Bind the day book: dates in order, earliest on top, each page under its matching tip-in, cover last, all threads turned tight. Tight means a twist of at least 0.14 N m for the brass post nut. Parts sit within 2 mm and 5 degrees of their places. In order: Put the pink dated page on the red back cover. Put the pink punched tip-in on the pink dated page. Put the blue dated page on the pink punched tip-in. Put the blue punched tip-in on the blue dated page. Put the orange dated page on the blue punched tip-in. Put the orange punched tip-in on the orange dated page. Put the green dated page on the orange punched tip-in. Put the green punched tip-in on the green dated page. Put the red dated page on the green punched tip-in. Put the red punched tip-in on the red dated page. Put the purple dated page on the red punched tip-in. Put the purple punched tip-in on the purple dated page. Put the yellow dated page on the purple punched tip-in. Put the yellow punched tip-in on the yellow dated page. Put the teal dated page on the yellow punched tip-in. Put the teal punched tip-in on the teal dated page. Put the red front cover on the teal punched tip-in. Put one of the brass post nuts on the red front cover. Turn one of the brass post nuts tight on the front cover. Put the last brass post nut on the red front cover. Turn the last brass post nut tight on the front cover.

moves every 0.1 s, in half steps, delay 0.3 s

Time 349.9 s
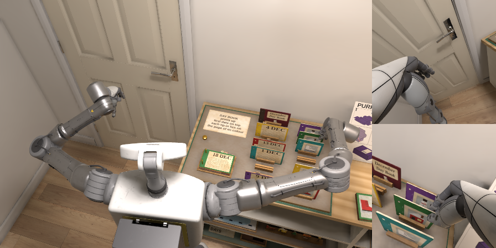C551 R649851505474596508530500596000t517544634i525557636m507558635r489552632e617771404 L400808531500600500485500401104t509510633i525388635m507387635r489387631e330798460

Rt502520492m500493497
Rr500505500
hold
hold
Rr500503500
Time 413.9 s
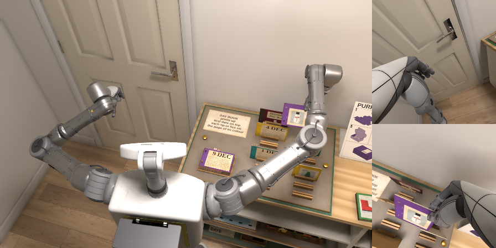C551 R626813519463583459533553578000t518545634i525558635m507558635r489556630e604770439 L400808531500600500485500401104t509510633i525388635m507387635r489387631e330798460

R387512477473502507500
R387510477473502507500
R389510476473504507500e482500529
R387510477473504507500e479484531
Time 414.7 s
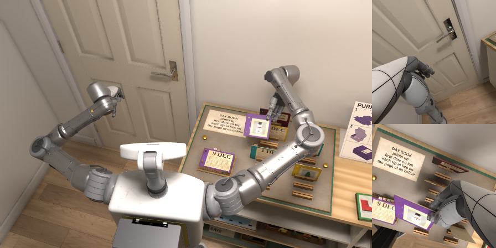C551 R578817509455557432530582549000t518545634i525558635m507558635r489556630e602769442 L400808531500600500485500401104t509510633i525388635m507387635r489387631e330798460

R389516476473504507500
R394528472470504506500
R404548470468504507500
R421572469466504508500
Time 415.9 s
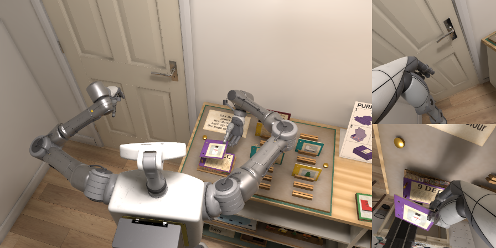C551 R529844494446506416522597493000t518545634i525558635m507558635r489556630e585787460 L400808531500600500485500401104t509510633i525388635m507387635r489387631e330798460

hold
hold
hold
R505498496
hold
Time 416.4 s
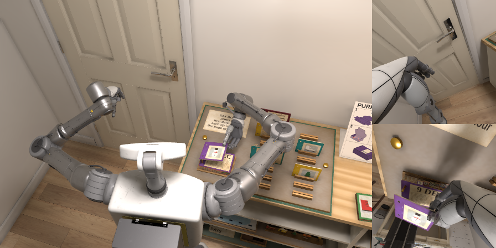C551 R529847494446506416522597493000t518545634i525558635m507558635r489556630e585789460 L399808531500600500485500401104t509510633i525388635m507387635r489387631e330798460

hold
hold
R493508499506498498500
R487518501508498494500
R488524498
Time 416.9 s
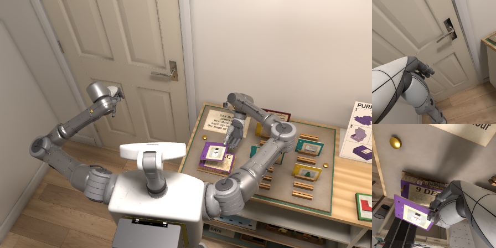C551 R530847494446506416522597493000t518545634i525558635m507558635r489556630e585789460 L399808531500600500485500401104t509510633i525388635m507387635r489387631e330798460

R495524498
R499520498
R501516497
R501512497e489504509
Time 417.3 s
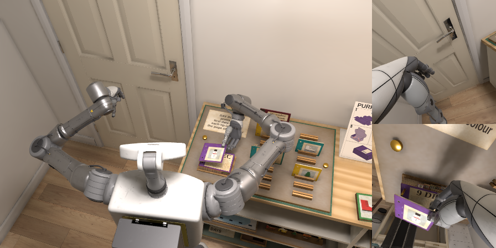C551 R528851494447511416524597497000t518545634i525558635m507558635r489556630e584790460 L399808531500600500485500401104t509510633i525388635m507387635r489387631e330798460

R501512497
R499510498
R501510497502500499500
R501506497503500497500
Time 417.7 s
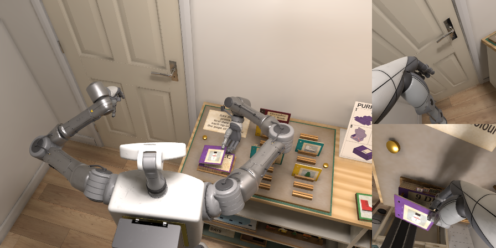C551 R528854494447510416524597497000t518545634i525558635m507558635r489556630e583792461 L399808531500600500485500401104t509510633i525388635m507387635r489387631e330798460

R500504496501500493500
R498502496502500490500
R498502496502500488500
hold
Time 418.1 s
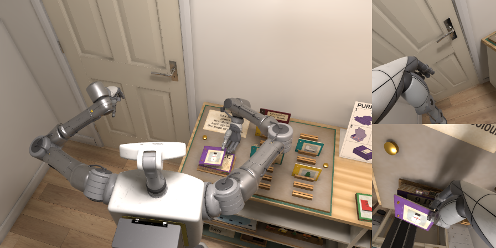C551 R528857494447511416525597497000t518545634i525558635m507558635r489556630e583792461 L399808531500600500485500401104t509510633i525388635m507387635r489387631e330798460

R499500498501500497500
hold
hold
Rt500499499i500505500m500502500
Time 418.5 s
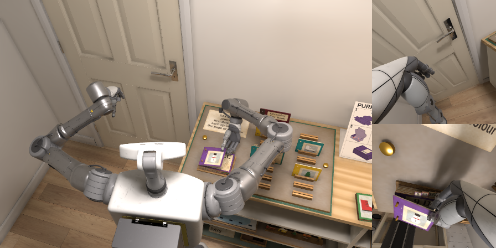C551 R527858494448516416531595498000t518545634i525558635m507559635r489556630e582792461 L399808531500600500485500401104t509510633i525388635m507387635r489387631e330798460

Rt499492500i499505500m500503500
Rm500503500
Rt498490500i500505500
Rt499496501i501502500m500499500
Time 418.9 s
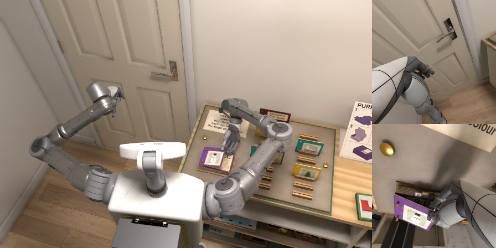C551 R527858494448516416532595499000t518545634i525559635m507559636r489556630e582791461 L399808531500600500485500401104t509510633i525388635m507387635r489387631e330798460

Rt500500501i501500500m500498500
R501498497
hold
Rt500501500
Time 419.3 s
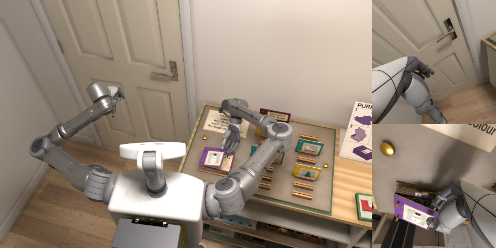C551 R527858494448516416532595499012t516535634i525564635m507562636r489556630e582791461 L399808531500600500485500401104t509510633i525388635m507387635r489387631e330798460

Rt500501500
hold
hold
R510496509t500498500i499502501m500506500r500510501
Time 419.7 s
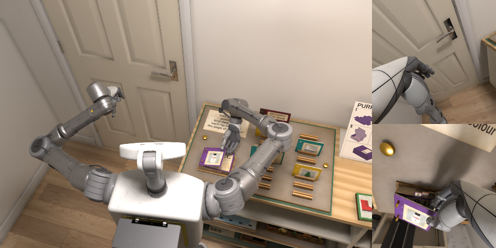C551 R527858494448516416532595499009t516537635i526563635m507560636r489556630e582791461 L399808531500600500485500401104t509510633i525388635m507387635r489387631e330798460

R524494520t499497500i499504501m500507500r500511501
R538482532
R545464537502498499500i500502500
R536436532514496498500
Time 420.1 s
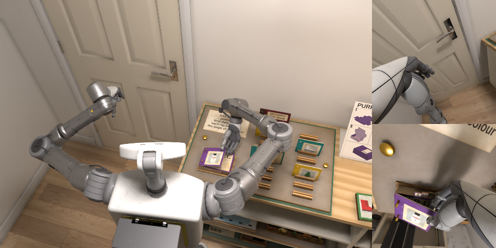C551 R528858495448516416532595499009t516537635i525564635m507561636r489558630e582791462 L399808531500600500485500401104t509510633i525388635m507387635r489387631e330798460

R523412523529496496500r500501500
R517404514537494495500
R518410512539494494500
R526424515537494495500e532442469
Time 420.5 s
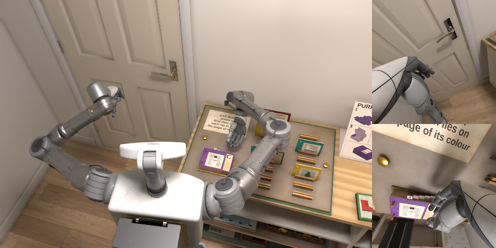C551 R536851502449519416532595502016t516535635i525567636m507567636r489567631e581788463 L400808531500600500485500401104t509510633i525388635m507387635r489387631e330798460

R539436516537494495500e533452466
R555454515537494495500e536466458
R565468515538494497500e538478453
R576484515538494497500e538484451
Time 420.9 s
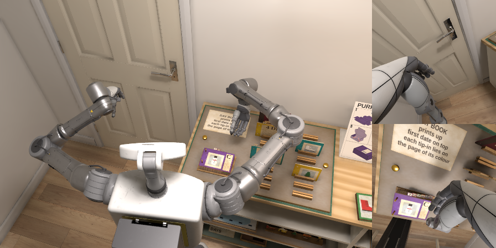C551 R540834506454544423535589529016t516534635i525567636m507567636r489568631e590773456 L399808531500600500485500401104t509510633i525388635m507387635r489387631e330798460

R583490516537494495500
R588496516537494495500
R588498516539494494500
R587500515539494494500
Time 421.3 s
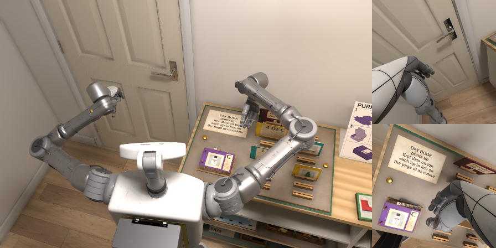C551 R553827511459565436536576554017t516534635i525567636m507567636r489568631e599767446 L400808531500600500485500401104t509510633i525388635m507387635r489387631e330798460

R586500513539494494500
R587498515538496497500
R587498515540496496500
R587502515539494494500
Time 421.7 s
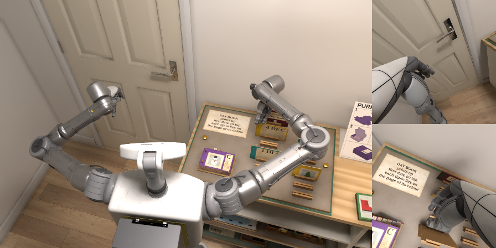C551 R572828516464581454535557574017t516534635i525567636m507567636r489568631e607766433 L400808531500600500485500401104t509510633i525388635m507387635r489387631e330798460

R584506512539494494500
R577518501539494494500e518502442
R570532489540496496500
R555550476535496496500
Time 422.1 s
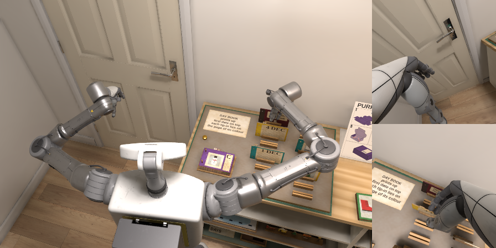C551 R590828520469592476534534588017t516534635i525567636m507567636r489568631e612767421 L400808531500600500485500401104t509510633i525388635m507387635r489387631e330798460

R540564472530496498500
R519572479519498498500
R507570491
R497558499
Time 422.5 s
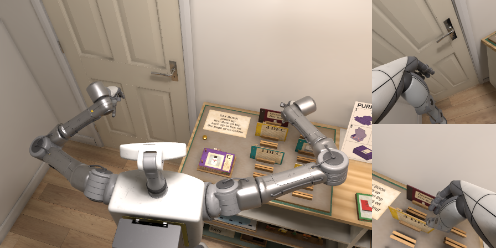C551 R605834520473596500531508595017t516534635i525567636m507567636r489568631e616768407 L400808531500600500485500401104t509510633i525388635m507387635r489387631e330798460

R497540499
R497520497
hold
R498498496
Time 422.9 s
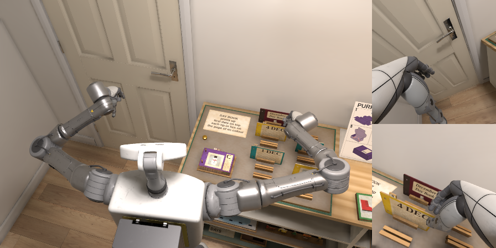C551 R608848518474596508529500596017t516534635i525567636m507567636r489568631e617774404 L400808531500600500485500401104t509510633i525388635m507387635r489387631e330798460

hold
hold
hold
R497498499
